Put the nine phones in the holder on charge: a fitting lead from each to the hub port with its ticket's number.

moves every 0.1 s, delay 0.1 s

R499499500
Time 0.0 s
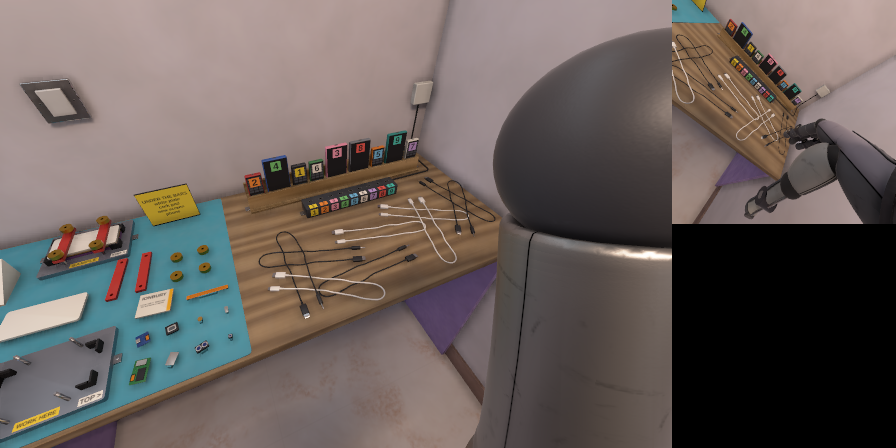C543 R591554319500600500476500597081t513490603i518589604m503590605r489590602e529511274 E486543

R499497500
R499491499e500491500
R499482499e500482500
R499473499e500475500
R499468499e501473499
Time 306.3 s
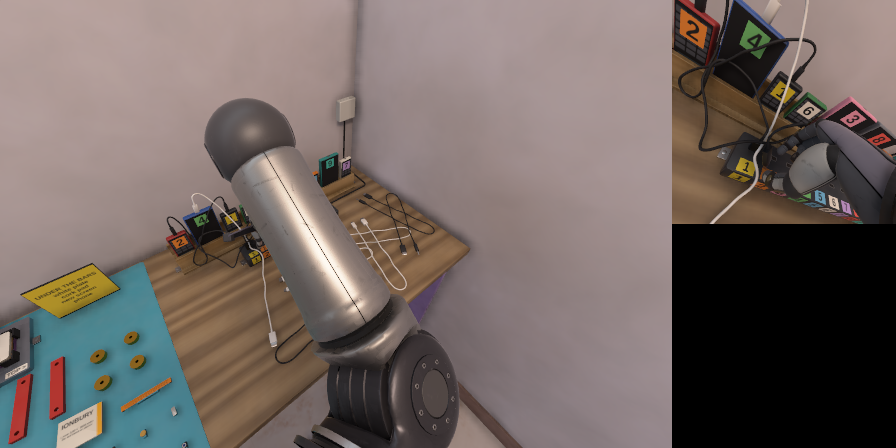C546 R446639368482598494471500596016t513519604i513558605m505537563r492534555e475534311 E437546

R500500499
hold
hold
R495500501
R492501503
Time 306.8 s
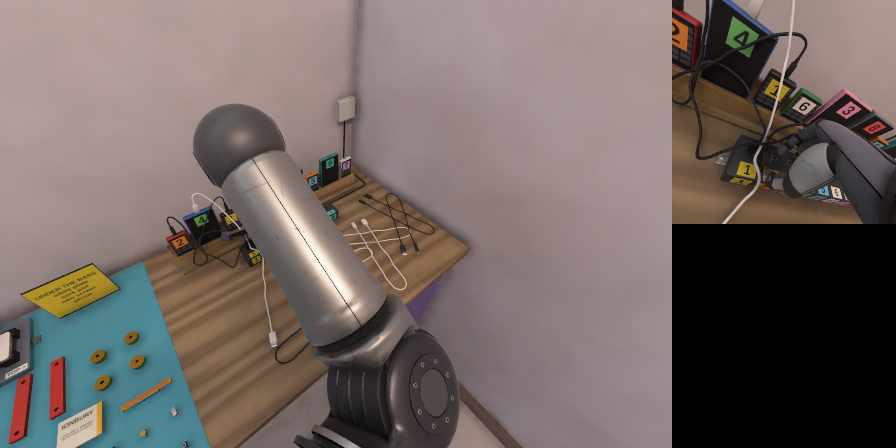C546 R446639368480598494475500597016t513519604i513558605m505537563r492534555e474534310 E437546

R491504503
R494505502
R498505500
R499501499
hold
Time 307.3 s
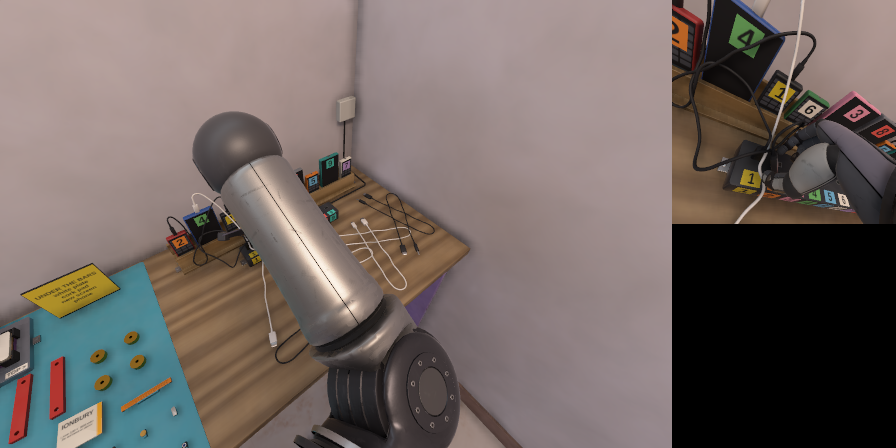C546 R443641370480598494475500597016t513519604i513558605m505537563r492534555e473537311 E437546

R500499498t500503500i500497500
Rt500504500
Ri500497500
Rt500503500i500496500
Rt500503500
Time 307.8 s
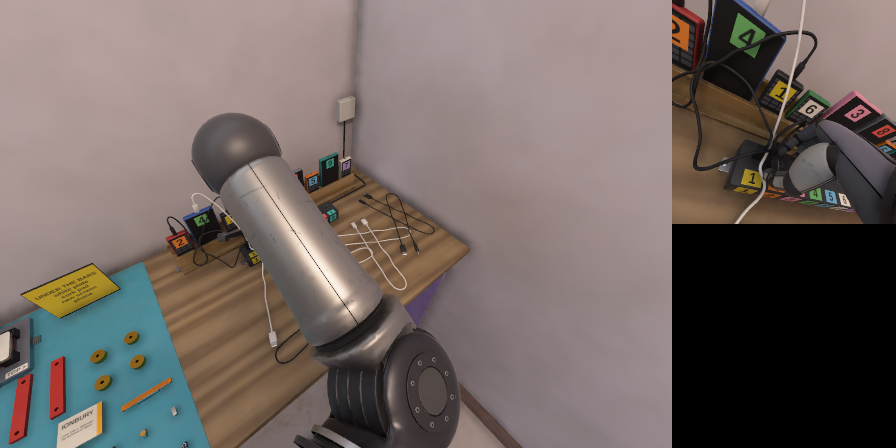C546 R443641369480598494475500597011t513523604i513556605m505537562r492534555e473537311 E437546

Ri500496500
Rt500503500i500496500
Rt500503500i500496500
Rt500499500i499500500
Rt500504499i501495498m500500499
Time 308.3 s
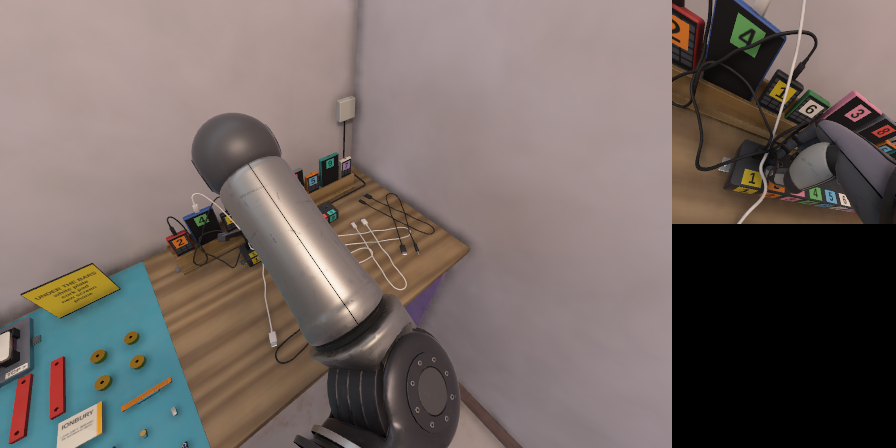C546 R443641369480598494475500597006t513525604i513551606m505537562r492534555e473537311 E437546

Rt501510498i502490497m500500497r500500498
Rt501513497i502487496
Rt501513496m500500497r500500498
R501496498i502488496m500500497r500500498
R502493497t501513496r500500498
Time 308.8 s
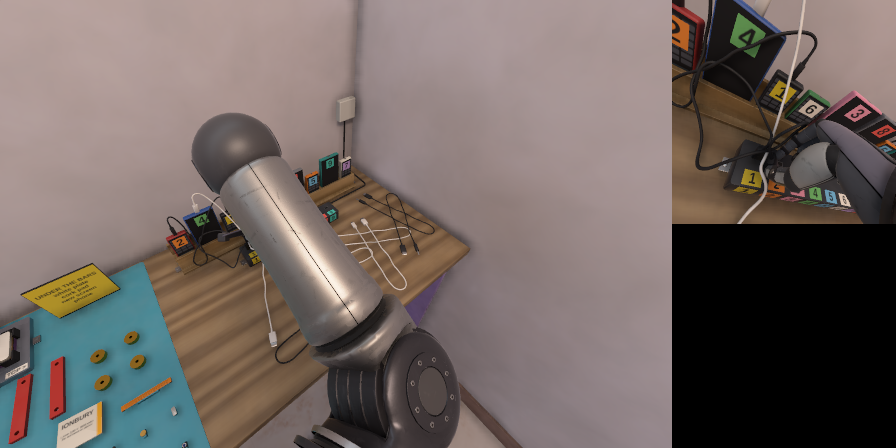C546 R443641369480598494475500597004t513526604i513549605m505537559r492534553e473537311 E437546

R503488494t501509497i501492497m500500497r500500498
R504486491t501503499i500497499r500500498
R504489492t501501500i500499500
Rt501502500i500498500r500501498
Rt500497502i499503502m500500507r500500505
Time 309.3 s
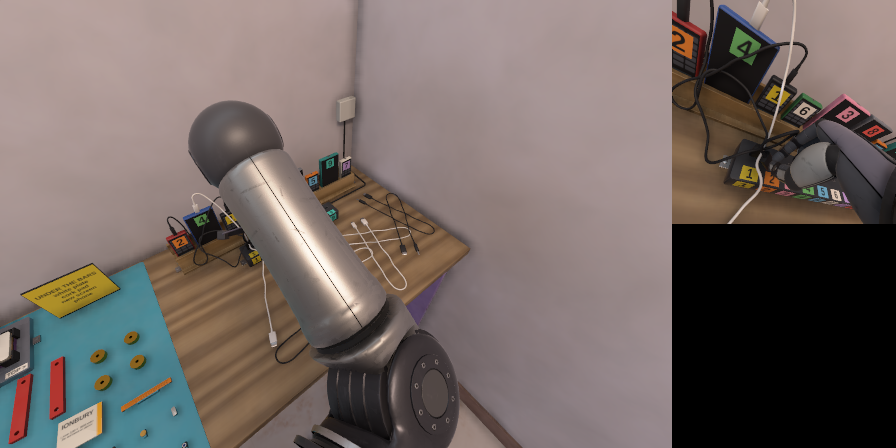C546 R445637367480598495475500597000t512533602i514543603m505537556r492534550e474533309 E437546

Rt500500502i499501502
Rt500501501i500499501m500500505
Rt501504500i501495499
Rt500505500i501495498
hold
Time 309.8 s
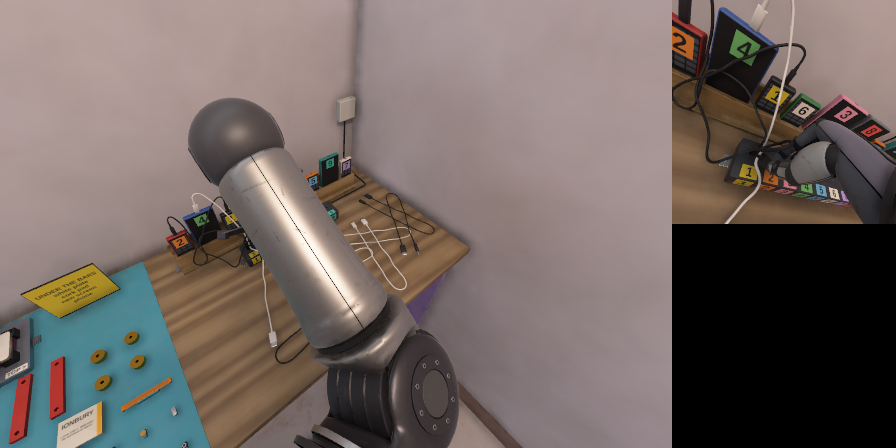C546 R445637367480598494475500597000t512533604i514543605m505537562r492534555e475532309 E437546

R502498500501498499500t500495500i499506501
R507495505503491495500t500491499i498512500
R512491509504485491500
R515490512505481489500
R515490512505482489500
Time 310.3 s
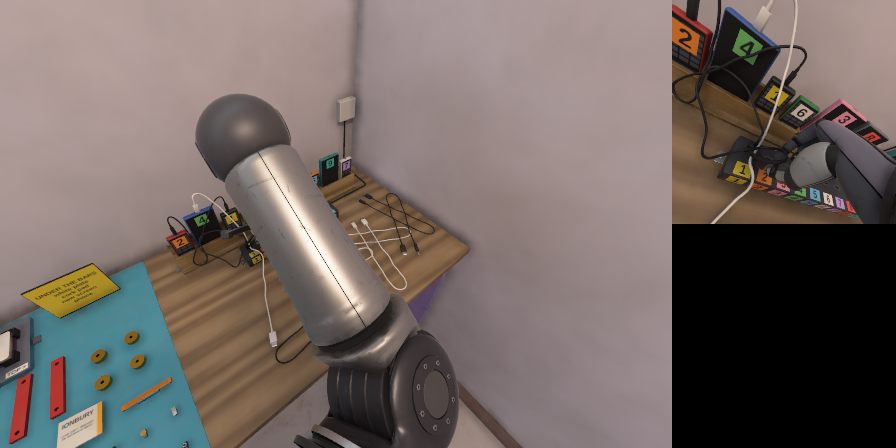C546 R447636369486599496466499594005t512527604i513552605m505537562r492534555e477531310 E437546

R513492510505484490500
R510493507504487492500
R506495504
hold
hold
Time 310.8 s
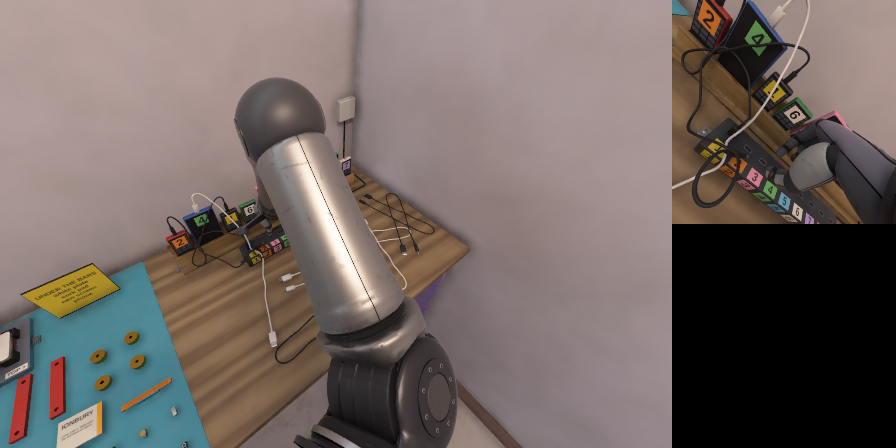C546 R452632374500600500446500584008t512525604i513554605m505537562r492534555e486529314 E437546

hold
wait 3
R500499498
hold
hold
hold
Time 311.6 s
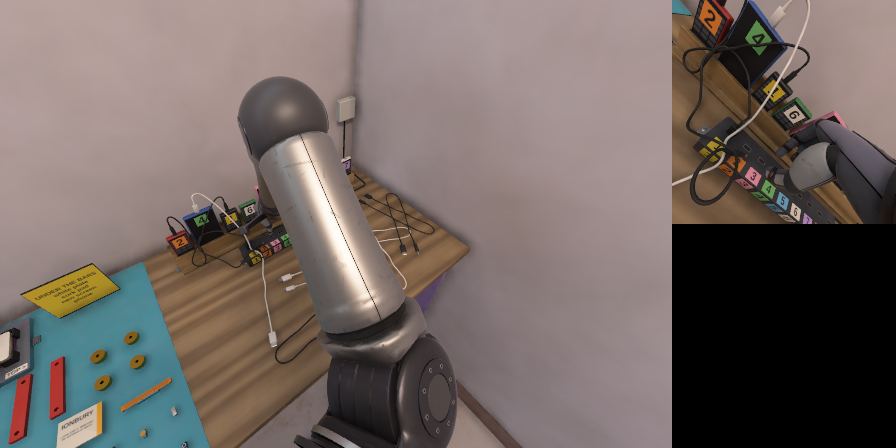C546 R452632373500600500446500584008t512525604i513554605m505537562r492534555e486529314 E437546

hold
Rt500494502i499507502
Rt500483502i499519502
Rt500473500i500528499
Rt501472498i501526497
Rt501480497
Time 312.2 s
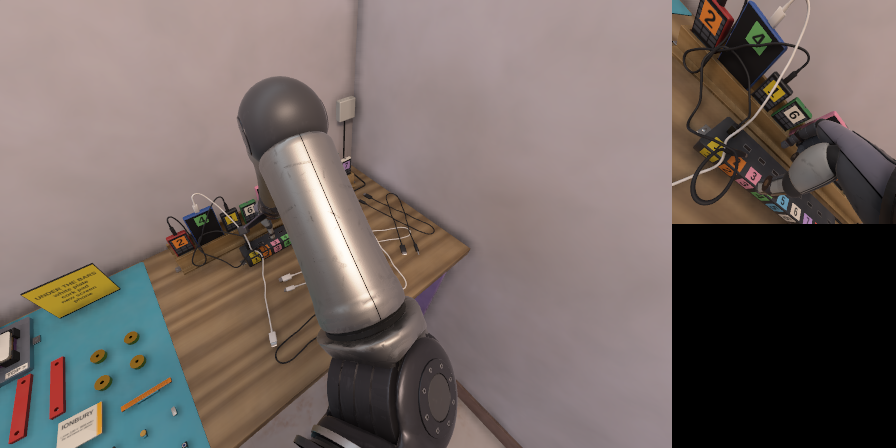C546 R452632373500600500446500584048t512499605i512582606m505537562r492534555e486529314 E437546

hold
hold
hold
R501500499500499500500t500508501i500495502
R500500499t500512498i500489497
R498504498t500514491i500489495
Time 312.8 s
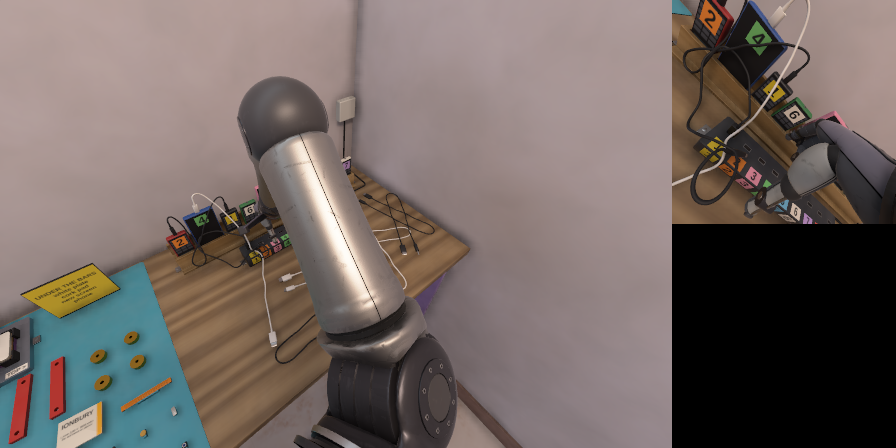C546 R453633373500600500445500584054t513494604i513585605m505537562r492534555e486529315 E437546

R495508496t500512487i500488486
R494510495t500510489i500490489
R494510495t500511494i501490493
R495509496t500511498i501490498
R496507497t500505499i500495499
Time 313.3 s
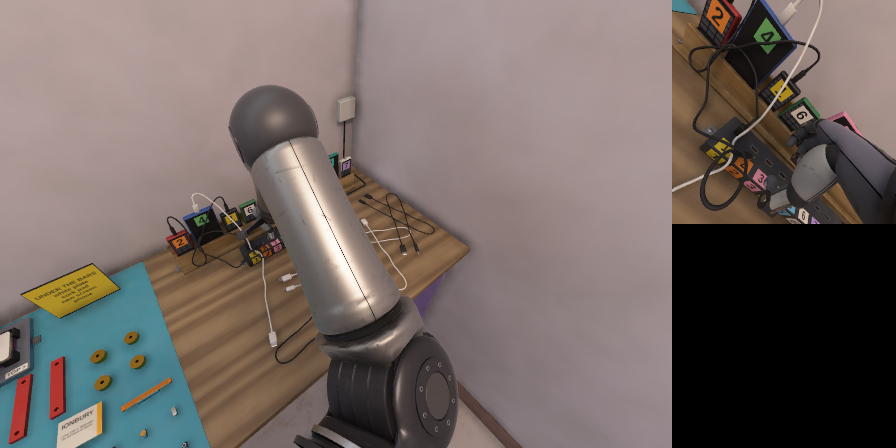C546 R451636372500600500445500583025t513514591i513565592m505537562r492534555e482532314 E437546

R497504498i500495500
Ri500496500
hold
Rt501503500
Rt500501500i500499500
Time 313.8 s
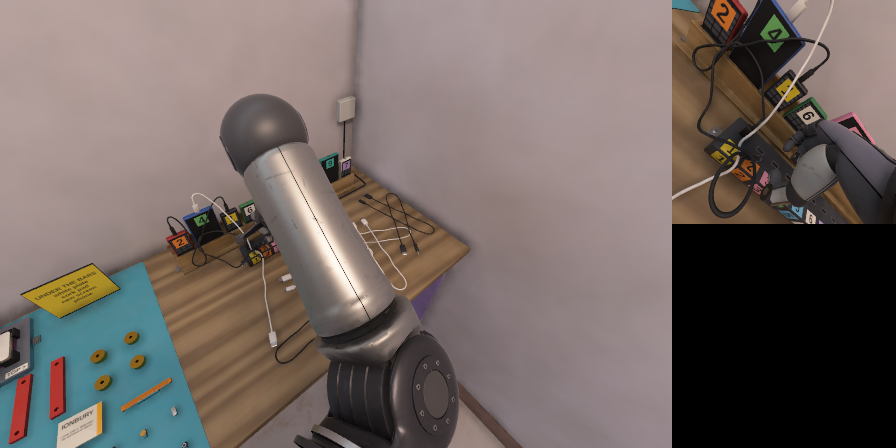C546 R450638372500600500445500583016t514519590i514558591m505537562r492534555e480533314 E437546

R501498498500499501500t501502500i500501500
R501491497501496505500t500501500
R502485495503492511500
R504484491507484520500
R505490486512478528500
R502497481520479529500
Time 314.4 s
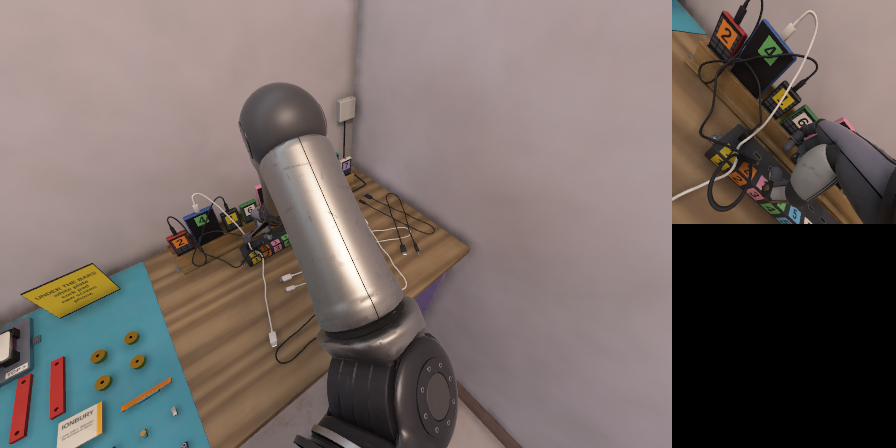C546 R450634370484599504436486575015t514520590i514559591m505537562r492534555e491531318 E437546

R498502479526486524500
R493503479528499511500
R488503480526510498500
R484502483516518487500
R482502485505521481500e457489467
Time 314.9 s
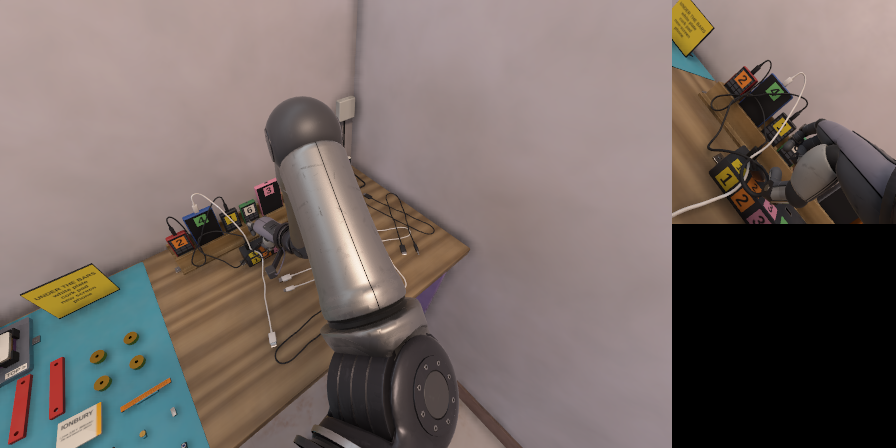C546 R447634363461586533435449556015t514520590i514559591m505537562r492534555e488537320 E437546

R480502488491519478500e466482463
R479503490480516479500e474481464
R480504492473511482500e483486474
R482507494472507486500e488495485
R486512496478503491500
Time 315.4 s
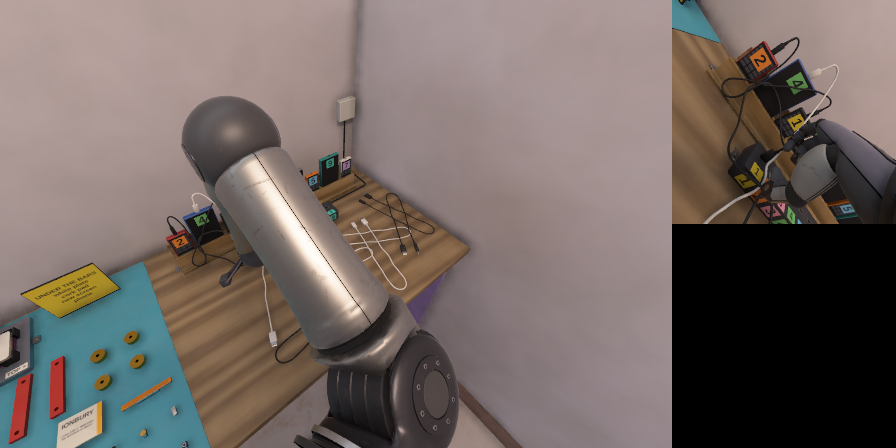C546 R440637359500598522440483578015t514520590i514559591m505537562r492534555e473531306 E437546

R491516497486501494500
R496513497493500497500
R498506498
hold
hold
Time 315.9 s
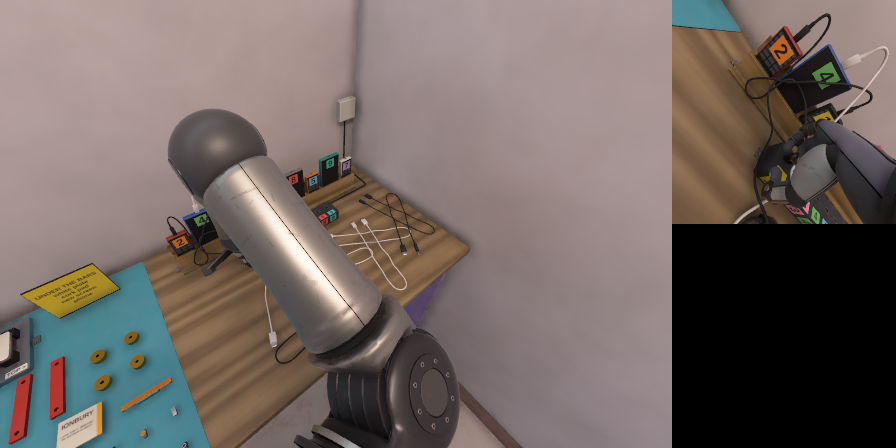C546 R437642357507600505441501581015t514520590i514559591m505537562r492534555e470534306 E437546

hold
hold
R504494495498494497500t500501500
R508490491495487494500t500503499i500497499
R511489490491475489500t500502500i500498500
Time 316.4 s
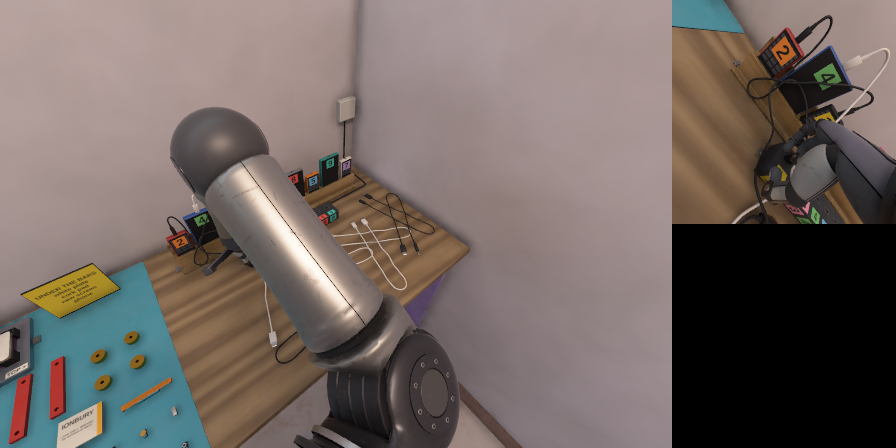C546 R438640356510599503436504577014t514521590i514558591m505537562r492534555e473532307 E437546

R512492492486465486500t500502500i500498500
R513496495482458487500t500499501i500500501
R514499498480455490500t500502499i500497499
R518500500480454496500t501500500i500500501
R521500500481453502500i500501500
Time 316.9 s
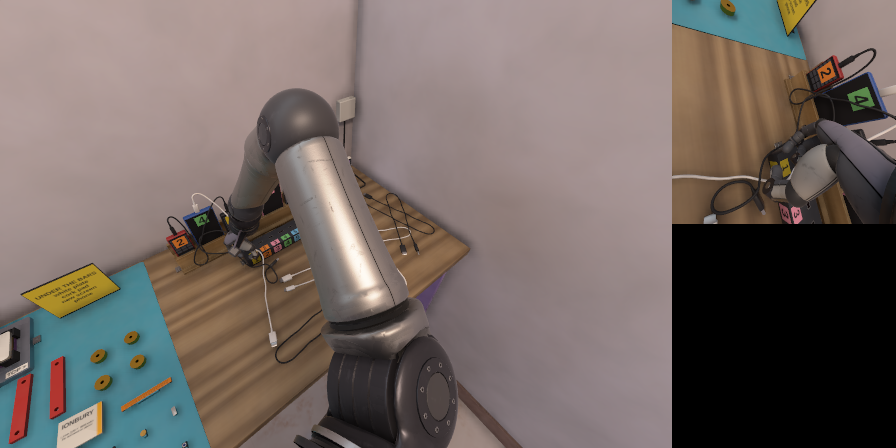C546 R444639354529595490407530522011t514523590i514556591m505537562r492534555e494537323 E437546

R526500501483453509500i500501500
R528501501486454515500
R529503502490457519500
R527506501493461519500
R521510501496470516500
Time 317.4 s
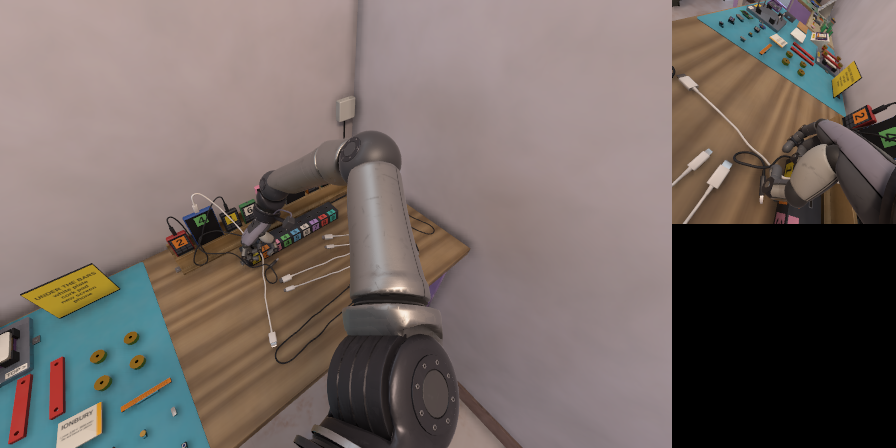C546 R455640354516598488412509453012t515522590i514557591m505537562r492534555e514556333 E437546

R514513500498480511500
R508511499500490506500
hold
hold
hold
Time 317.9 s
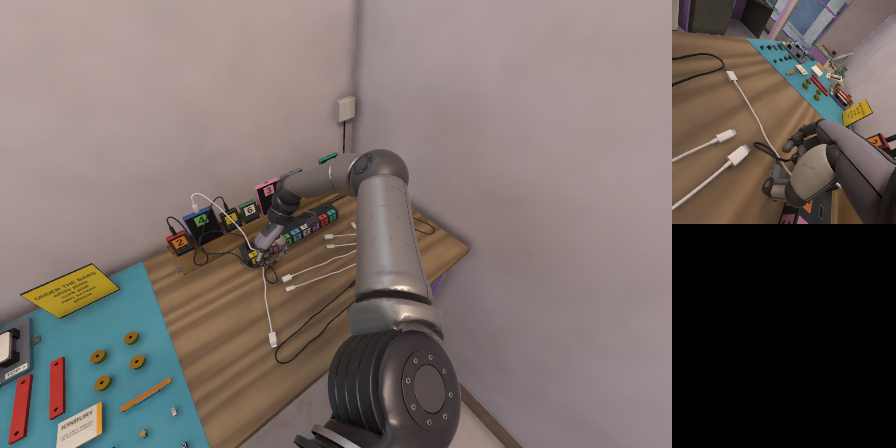C546 R458644355508599489421500438012t515522590i514557591m505537562r492534555e516561334 E437546

R499502496
R498505494500499500500
R498508492
R498509492500499500500
R498509491
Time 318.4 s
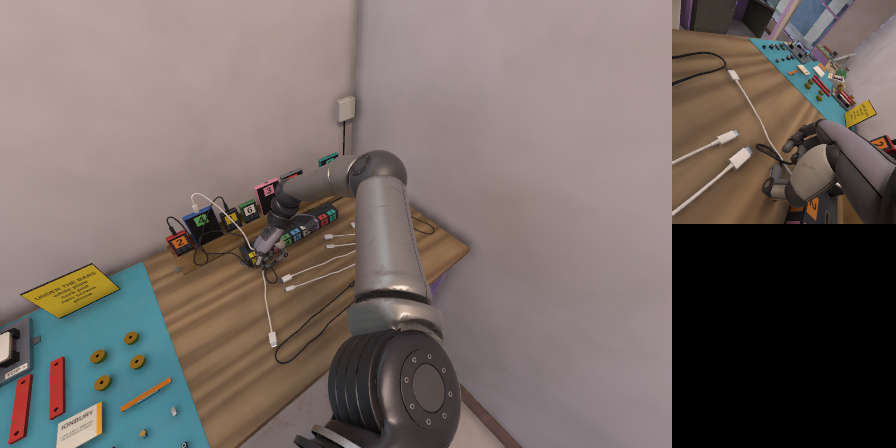C546 R458647353508599489422500438012t515522590i514557591m505537562r492534555e515562334 E437546

R498509492
R498511494
R499513497
R500510498
hold
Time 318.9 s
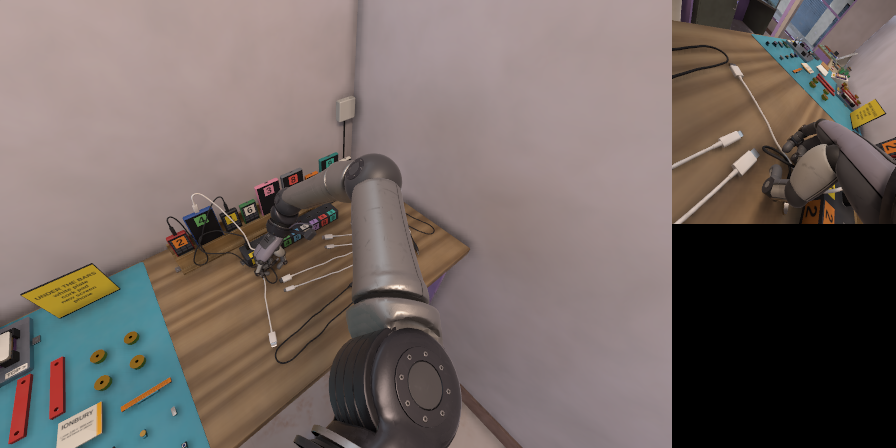C546 R457652351509599489422500437012t515522590i514557591m505537562r492534555e513564334 E437546

hold
Rt499504500i500496500
Rt500505500
Ri501495500
Ri500495500
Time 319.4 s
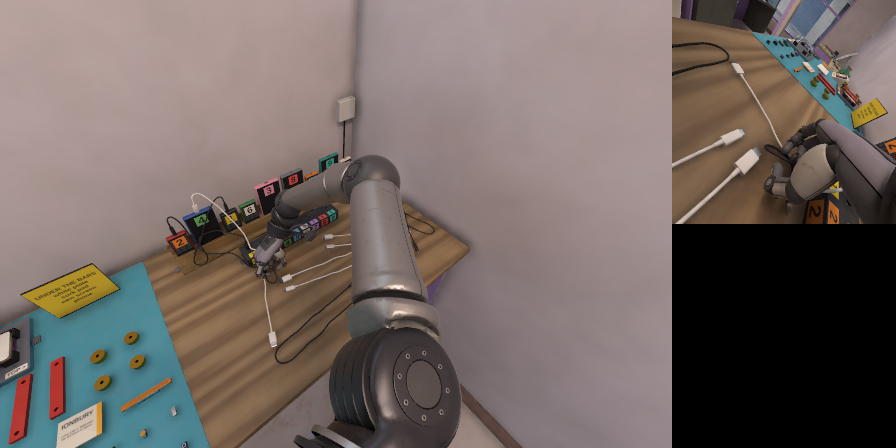C546 R457652351509599489422500437006t515526590i515553592m505537562r492534555e513564334 E437546

Ri501495500
Rt500501500i501495500
Rt500502500i501495500
Rt500503500i500495500
Rt500504500i500495500
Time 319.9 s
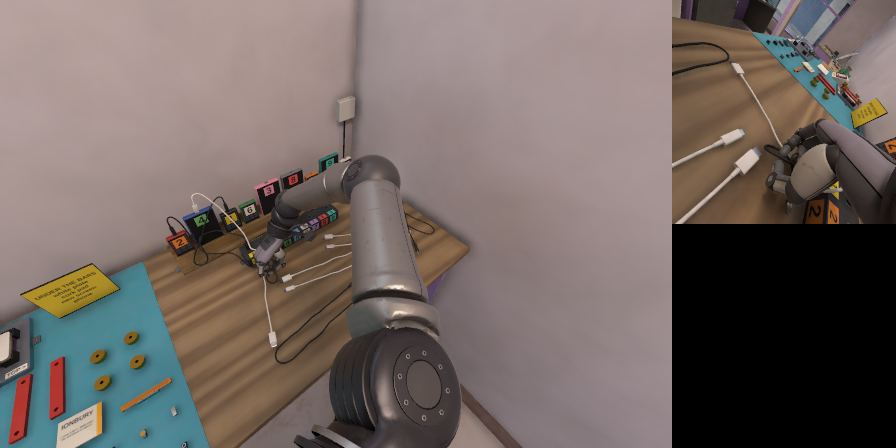C546 R457652351509599489422500437000t515529590i516545592m505537562r492534555e513564334 E437546

Rt500504500i501495499
Rt500504500i501495499
Rt500505499i501495498
Rt500502498i500497498
Rt500506496i501494495m500500499r500500499
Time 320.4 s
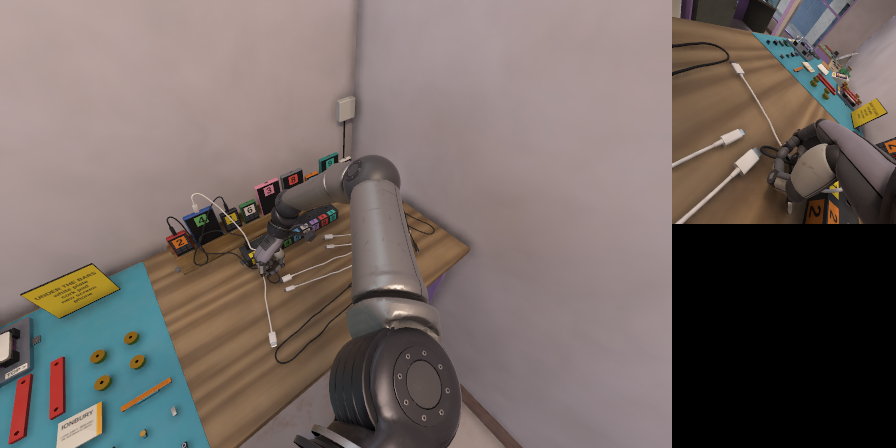C546 R457652351509599489422500437000t515531591i516543593m505537562r492534555e513564334 E437546

Rt501509495i502491494m500500497r500500497
Ri502491494
Rm500500497r500500498
Rm500500497r500500498
R500498499r500500498
R501491498m500500497r500500498
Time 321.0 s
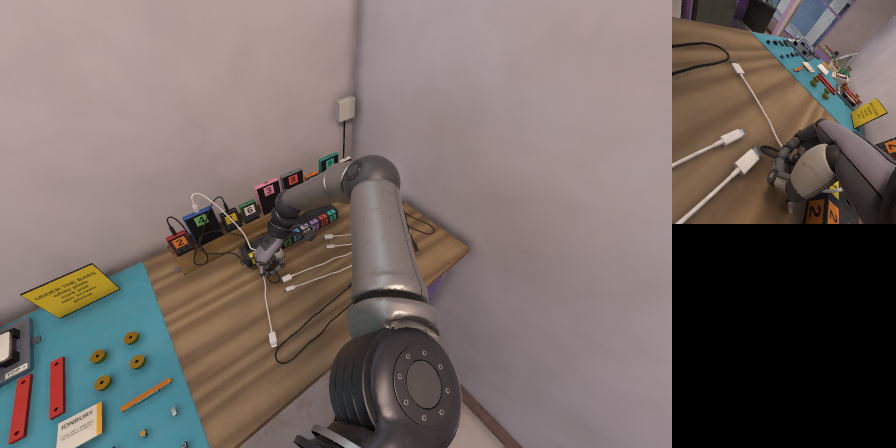C546 R457652351509599489422500437000t515531591i516543592m505537558r492534552e513564334 E437546

R502483497r500500498
R503477496m500500498r500500498
R503476495m500500498r500501498
R503476495r500501498
R503477495m500501498
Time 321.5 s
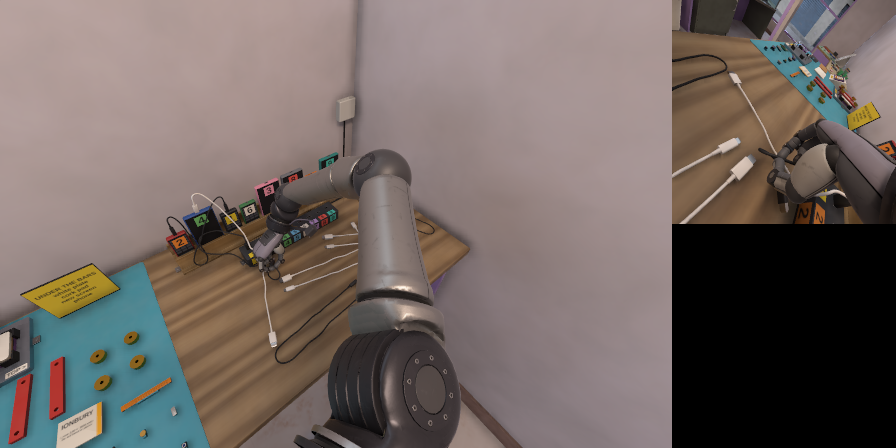C546 R458645350508599489422500438000t515531591i516543592m505537554r492535548e519560333 E437546

R502483496r500501499
hold
hold
hold
hold
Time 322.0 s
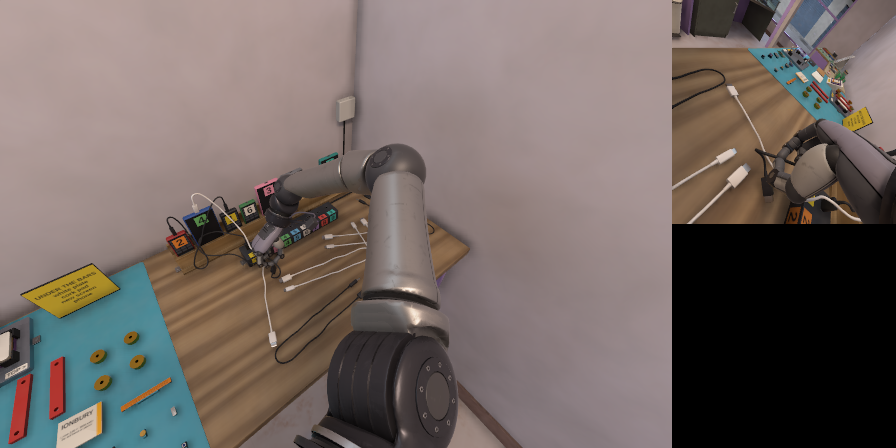C546 R459640349508599489422500437000t515531591i516543592m505538553r492536547e522558333 E437546

hold
R497485495500499500500
R494473489
R487469476499498500500
R481476464499498500500
